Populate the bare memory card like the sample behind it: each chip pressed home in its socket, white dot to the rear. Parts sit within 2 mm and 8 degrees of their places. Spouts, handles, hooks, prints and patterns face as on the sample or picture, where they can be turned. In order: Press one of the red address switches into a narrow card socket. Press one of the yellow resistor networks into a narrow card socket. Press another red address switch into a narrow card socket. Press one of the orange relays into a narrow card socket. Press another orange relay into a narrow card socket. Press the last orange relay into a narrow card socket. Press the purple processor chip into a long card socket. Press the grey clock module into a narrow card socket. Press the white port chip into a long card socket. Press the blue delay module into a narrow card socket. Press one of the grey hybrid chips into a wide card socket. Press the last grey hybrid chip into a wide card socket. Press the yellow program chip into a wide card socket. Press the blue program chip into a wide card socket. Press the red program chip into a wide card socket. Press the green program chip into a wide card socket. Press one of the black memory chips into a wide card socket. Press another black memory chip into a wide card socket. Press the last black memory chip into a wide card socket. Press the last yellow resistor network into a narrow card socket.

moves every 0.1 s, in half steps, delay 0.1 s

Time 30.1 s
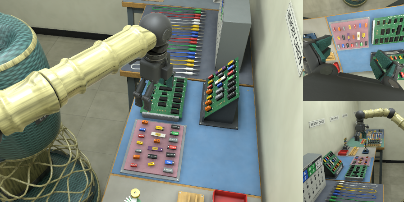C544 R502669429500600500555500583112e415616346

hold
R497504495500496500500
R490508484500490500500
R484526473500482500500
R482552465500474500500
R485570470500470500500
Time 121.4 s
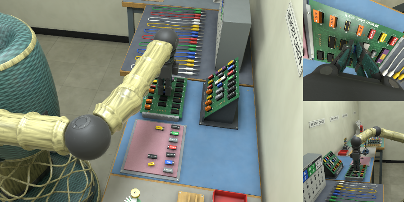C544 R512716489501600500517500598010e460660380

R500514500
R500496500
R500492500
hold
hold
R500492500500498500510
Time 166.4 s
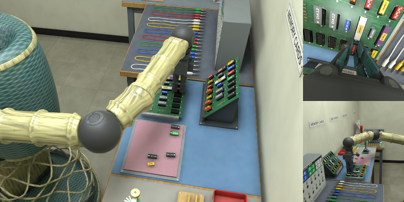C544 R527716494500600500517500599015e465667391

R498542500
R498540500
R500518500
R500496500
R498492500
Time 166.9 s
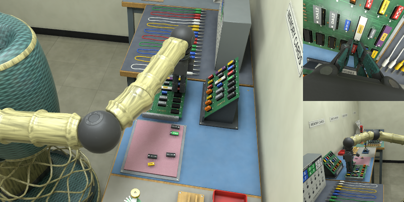C544 R527716494500600500517500599015e465667391

R498492500500500500500
hold
hold
R498492500500500500510
R498492500500500500505
hold
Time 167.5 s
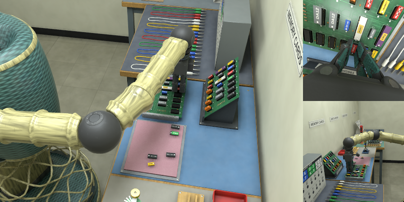C544 R526715494501600500517500599024e464667391

hold
hold
R500500500
R500496500
R500486500
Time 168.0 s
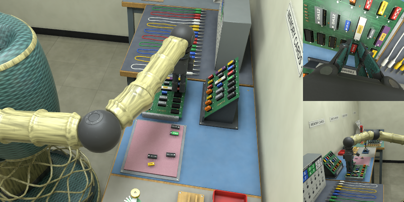C544 R526715494500600500517500599020e465667391

R499476494
R496476462
R492482424
R487490392e470506408
R484496381e464514399
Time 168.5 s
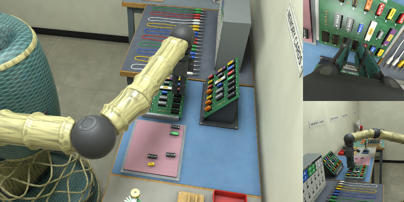C544 R525710479501600500517500599020e460665378

R486500378
R486500378
R486500388
R486502401498502502500
R491512422
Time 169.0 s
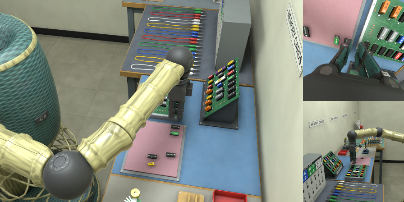C544 R521710450501600500517499599020e450667357

R493522442
R496526464
R498524482
R499516496500500500500
R500508500e499512496
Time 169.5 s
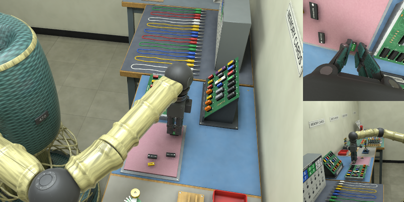C544 R520716438500600500518500598020e443670346

hold
hold
hold
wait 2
R500508500500502500500
R498516500
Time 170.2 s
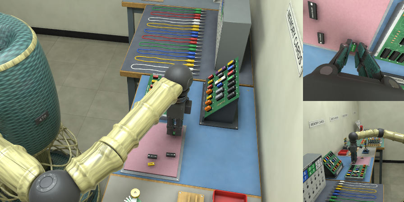C544 R520716438500600500518500598020e443671346

R498518500
R500512500
R500506500
R500502500500500500480
hold
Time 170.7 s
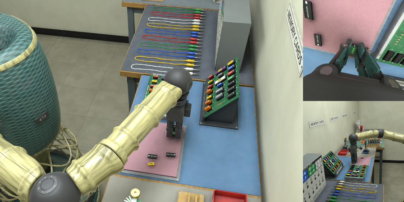C544 R520720438500600500519500598020e443673346

hold
hold
hold
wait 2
R500492500
R500480502500504500500
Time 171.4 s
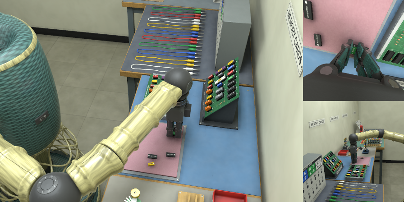C544 R520719438500600500519500598015e443672346

R501466512500524500500
R504456526500546500500
R505460544498568500500e518466535
R507472558498586500500e524470544
R508484566500594500500
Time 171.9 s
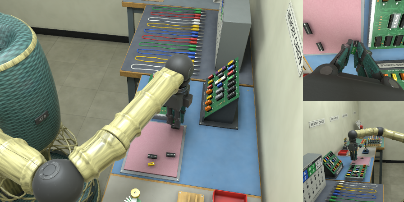C544 R521710445500600500557500582015e446666350

R509492568502594500500
R507498568500594498500
R507498568500594498500
R507500568500594500500
R507500570502596500500e520480555
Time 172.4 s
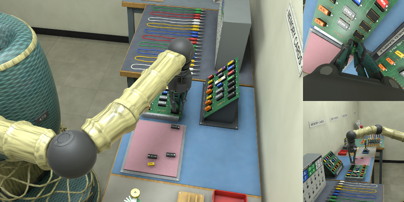C544 R523709464500600499600500506015e452657365

R509500568502598498500e521480559
R508500564500598498500
R507502558500600500500
R504508548502600500500
R504514536502598500500
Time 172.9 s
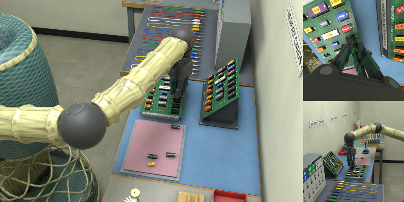C544 R525710483500600500556500417015e457649383

R503518524500594500500
R501516514500590500500
R499512506500572498500
R500506500500546498500
R500502498500524500500
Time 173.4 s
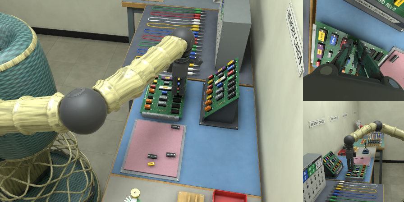C544 R525714486500600500487500401015e457644388

R500500500
R500500500500502500500
hold
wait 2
R500504500
R500508500
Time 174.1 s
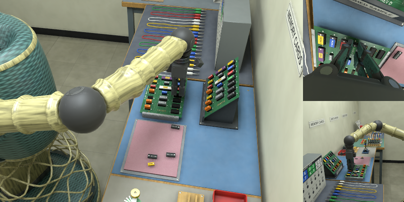C544 R525714486500600500483500401015e457643388

R500514500
R500518500
R500528502
R500540500
R500544500
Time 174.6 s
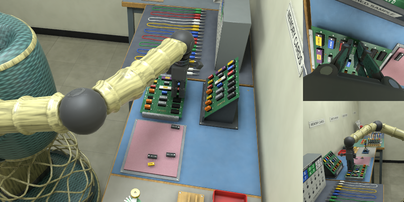C544 R525716486500600500483500401015e457645388

R500540500
R500520500
R500498500
R500492500
hold
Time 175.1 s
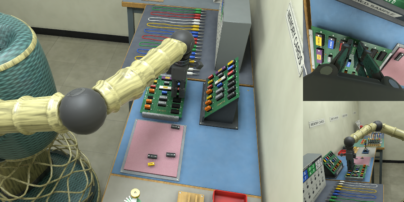C544 R525716486500600500483500401015e457644388

hold
R500492500500500500510
R500492500500500500505
R498496500
hold
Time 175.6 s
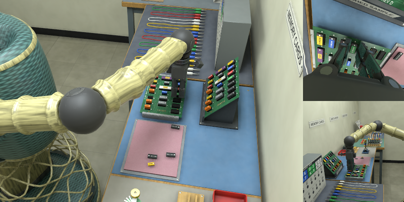C544 R525715486500600500483500401020e457644388

hold
hold
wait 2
R500492500
R500480500
R498474480
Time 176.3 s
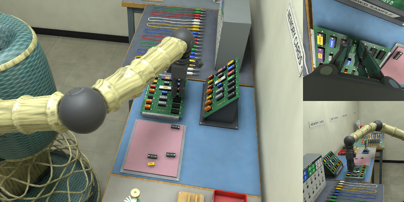C544 R525713486500600500483500401020e457643388

R494478446500502500500e482496453
R491484412
R488494390
R488498388500502502500
R488500398
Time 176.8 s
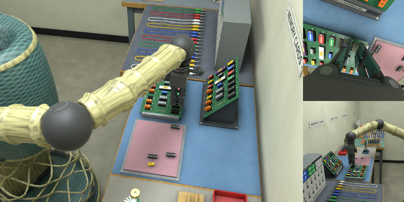C544 R523710463500600501482501402020e448642369

R491508414498504500500
R494520434
R495526456
R497526476500502502500
R498518490
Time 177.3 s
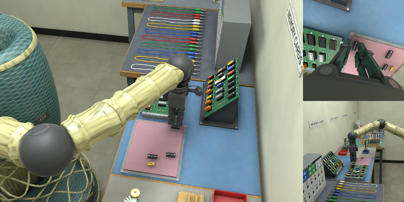C544 R521714447500600500480500402020e442643357

R500510498
hold
R500500500
hold
R500500500
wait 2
R500510500
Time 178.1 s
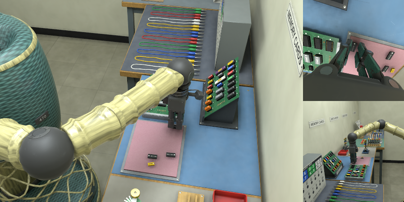C544 R521716446500600500479500402020e442645356

R500518500500502498500
R500518502
R500512500
hold
hold
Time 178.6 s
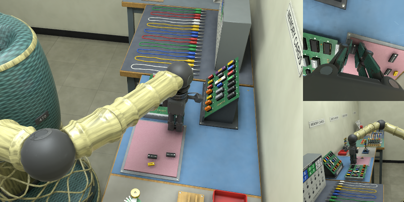C544 R521720446500600500478500402020e443646356

R498500502500500500480
hold
hold
hold
hold
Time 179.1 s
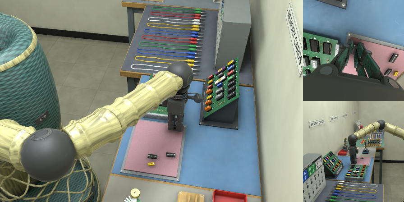C544 R521720446500600500478500402015e443646356

hold
R500498500
R500488500
R501474504
R503460522e505488515
R504452544500498500500
R508462572
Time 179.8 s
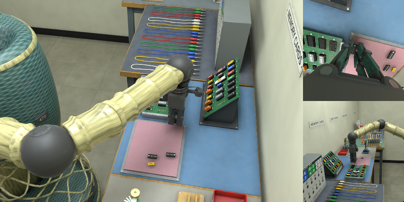C544 R522712451500600500479500402015e444643360

R508476592498498500500
R508492594498496500500
R508500584
R505508569502498500500
R503516553502498500500
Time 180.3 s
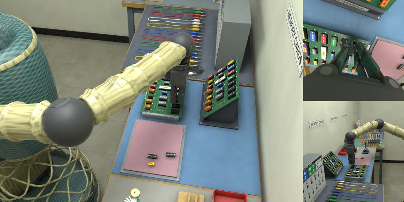C544 R524710474500600499481499402015e452641378

R503520532502498500500
R501518514
R499512504500498500500
hold
R500502500
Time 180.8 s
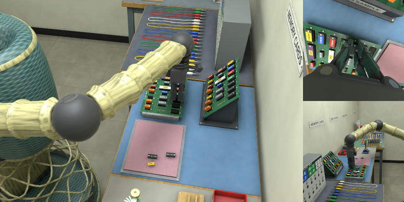C544 R524714479500600500483500401015e455643382

hold
hold
hold
hold
R500506500
R500510500
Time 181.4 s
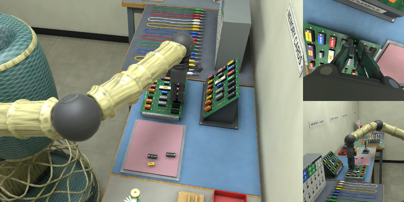C544 R524714479500600500483500401015e455643382

R500514500
R500518500
R500528500
R500542500
R500544500
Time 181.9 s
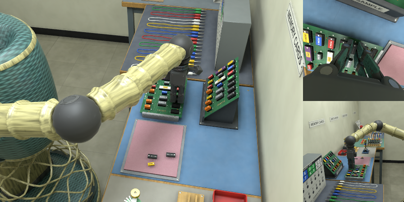C544 R524716479501600500483500402015e455644381

R500540500
R500518500
R500498500
R500492500
hold
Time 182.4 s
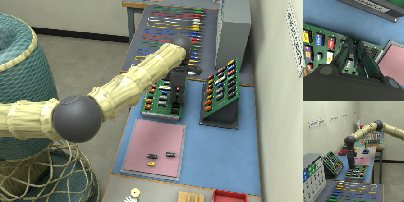C544 R524716479500600500483500401015e455644381

hold
R500492500500500500510
R500492500500500500505
hold
hold
hold
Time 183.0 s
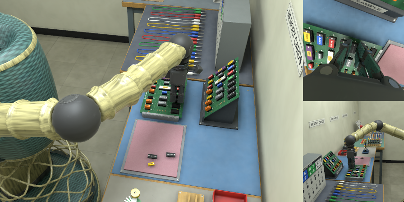C544 R524715479500600500483500402020e455643381

hold
hold
hold
R500494500
R500480500
R498474482
